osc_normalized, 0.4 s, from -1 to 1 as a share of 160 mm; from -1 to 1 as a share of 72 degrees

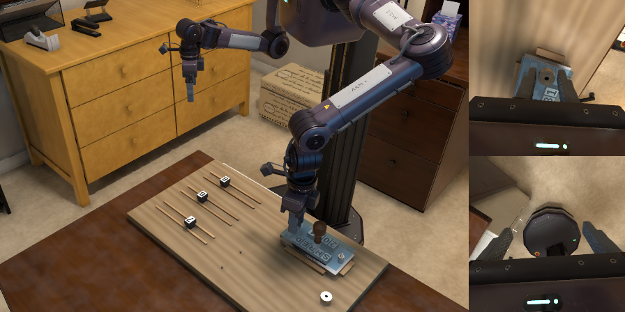R 417 -146 892, 0 0 -100, -34 -94 0, 110. L 338 500 832, 0 0 -100, -77 -64 1, 33. Base. Camera 778 1218 1656, -28 -75 -60, -94 35 1

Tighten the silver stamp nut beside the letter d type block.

[0.000, 0.000, 0.000, 0.000, 0.000, 0.000, -1.00, -0.004, -0.001, -0.001, 0.002, -0.004, 0.672, 0.40, 0.000, 0.000, 0.000]
